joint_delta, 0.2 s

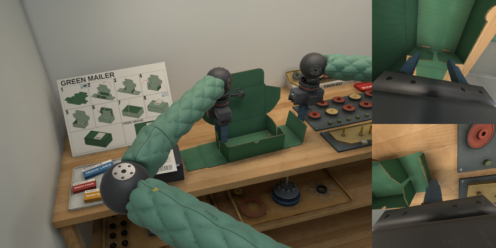R joints 95 42 -86 103 98 -90 69, 779 -138 72, 2 12 -99, -13 -98 -12, 0. L joints 101 39 -93 95 98 -93 -44, 828 169 81, 0 1 -100, -99 17 0, 70. Torso joints 454. Base. Camera -68 590 777, 80 -26 -55, -37 -92 -10

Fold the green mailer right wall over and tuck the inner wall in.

R500500500500500501500500 L491499496498502504495502 T499 B500500500
